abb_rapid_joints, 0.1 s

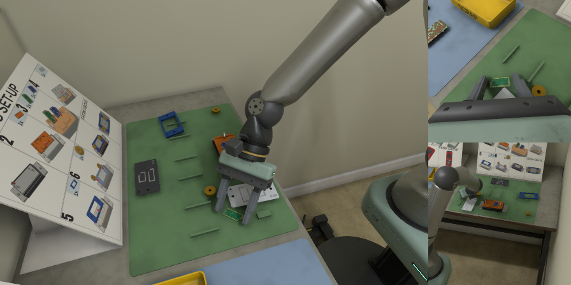R joints 63 22 46 124 41 30 79, 505 -65 16, 44 43 -79, 70 -71 0, 54. Torso joints 402. Camera 596 238 498, -15 -73 -67, -97 26 -6
MoveAbsJ [63.5,21.9,45.8,124.4,41.1,30.0,79.0], vmax, fine, tool0;
g_MoveTo 54.3;
Set_torso [402.4];

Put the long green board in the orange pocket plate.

g_MoveTo 52.7;
